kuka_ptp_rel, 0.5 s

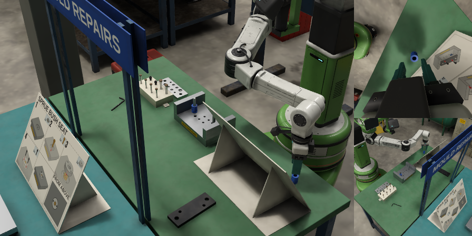R joints -27 86 -93 81 86 -86 -29, 632 547 934, 0 0 -100, 67 74 0, 43. Torso joints 411. Base. Camera 1597 1391 2103, -40 -68 -61, -85 52 -3

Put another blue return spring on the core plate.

PTP_REL {A1 -0.06, A2 -0.21, A3 -0.11, A4 -0.23, A5 -0.18, A6 0.15, A7 -0.14}
